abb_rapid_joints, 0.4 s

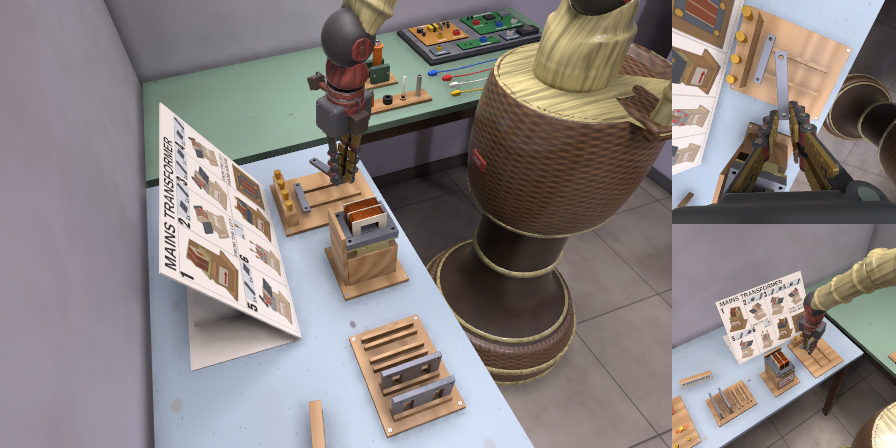R joints -10 2 55 86 -9 33 -102, 549 68 127, 8 -7 -99, -87 -48 -3, 15. Torso joints 251. Base. Camera 669 705 680, -11 -67 -73, -97 22 -6
MoveAbsJ [-9.8,2.5,55.0,85.8,-8.5,33.1,-102.0], vmax, fine, tool0;
g_MoveTo 15.2;
Set_torso [251.5];
Set_base [0.0,0.0,0.0];

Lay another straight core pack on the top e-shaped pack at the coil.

MoveAbsJ [-13.3,-4.3,53.6,93.3,-6.1,33.1,-129.2], vmax, fine, tool0;
g_MoveTo 0.0;
Set_base [0.1,-0.1,0.0];
